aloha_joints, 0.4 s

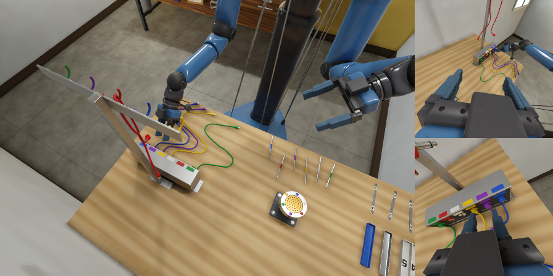R joints 1 6 85 9 -45 5, 636 -204 118, 72 9 -68, -8 -97 -21, 36. L joints 36 2 136 66 -109 -45, 439 237 394, 55 -66 -50, -77 -64 0, 94. Torso joints 753. Base. Camera 858 198 831, -39 -30 -87, -57 82 -3
[0.623, 0.035, 2.371, 1.153, -1.907, -0.786, 1.00, 0.025, 0.109, 1.483, 0.160, -0.787, 0.079, 0.39, 0.753, 0.000, 0.000, 0.000]

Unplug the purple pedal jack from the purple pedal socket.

[0.623, 0.035, 2.370, 1.153, -1.907, -0.786, 1.00, 0.029, 0.154, 1.295, 0.149, -0.672, -0.189, 0.39, 0.753, 0.000, 0.000, 0.000]
